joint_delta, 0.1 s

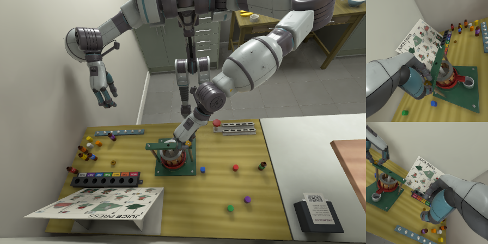R joints 40 68 -16 131 60 -89 43, 538 -351 368, 3 0 -100, 100 0 3, 41, tips 21 27 153, 34 89 154, 9 88 155. L joints 109 32 -116 97 88 -34 18, 709 -15 238, 0 0 -100, -64 77 0, 15, tips 23 -39 153, 35 -72 154, 8 -77 154. Torso joints 571. Base. Camera 1045 53 899, -55 -11 -82, -2 99 -13

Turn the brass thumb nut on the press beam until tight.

R503498498499499498499499t500500500i500500500m500500500 L429515596452626445227485t501476491i497513495m500512494 B500500500
